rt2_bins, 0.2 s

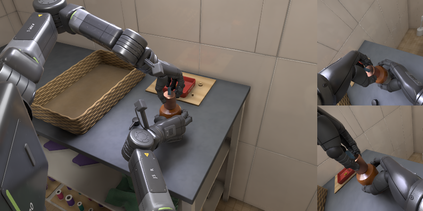R 421 319 893, 15 90 -42, 99 -16 0, 64, tips 16 8 124, 24 87 125, 7 87 125, -10 43 56, -22 42 51. L 424 318 972, 0 0 -100, -95 -31 0, 32, tips 16 -22 124, 21 -69 125, 4 -70 125, -12 -63 122, -28 -65 109. Base. Camera 261 -326 1472, 15 77 -63, 97 -24 -7

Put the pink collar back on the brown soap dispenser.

0 128 128 128 128 128 128 124 128 128 128 128 128 128 128 128 128 128 128 128 128 128 128 127 127 128 128 129 59 209 128 128 127 128 128 128 128 128 128 128 128 128 128 128 128 128 128 128
